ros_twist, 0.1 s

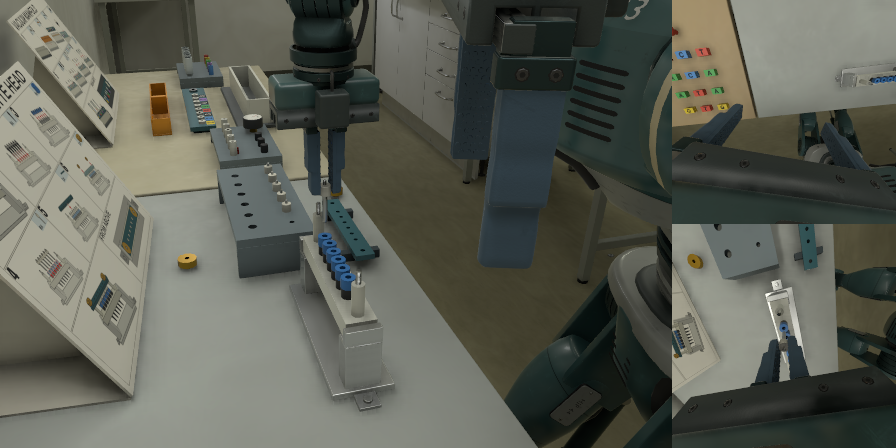R 385 -16 179, 0 0 -100, -94 -34 0, 13. L 273 351 341, 0 0 -100, 0 -100 0, 110. Base. Camera 325 633 458, 7 -89 -46, -100 -7 0

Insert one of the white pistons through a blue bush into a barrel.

right_twist: {linear: {x: 0.010, y: 0.001, z: -0.012}, angular: {x: 0.00, y: 0.00, z: 0.00}}
right_gripper: {position: 0.000}
left_twist: {linear: {x: 0.000, y: 0.000, z: 0.000}, angular: {x: 0.00, y: 0.00, z: 0.00}}
left_gripper: {position: 0.110}
cmd_vel: {linear: {x: 0.000, y: 0.000}, angular: {z: 0.00}}
